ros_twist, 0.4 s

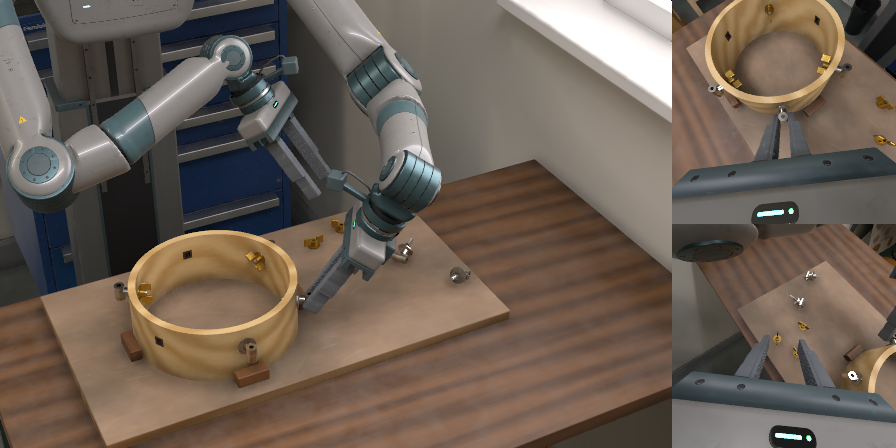R 453 227 124, 34 47 -82, 78 -63 -3, 52. L 691 127 78, -24 -47 -85, -90 44 0, 15. Camera 1919 -360 1152, -75 32 -58, 39 92 1

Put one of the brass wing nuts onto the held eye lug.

right_twist: {linear: {x: -0.010, y: -0.036, z: -0.061}, angular: {x: 0.04, y: -0.22, z: -1.02}}
right_gripper: {position: 0.052}
left_twist: {linear: {x: 0.000, y: 0.000, z: 0.000}, angular: {x: 0.00, y: 0.00, z: 0.00}}
left_gripper: {position: 0.000}
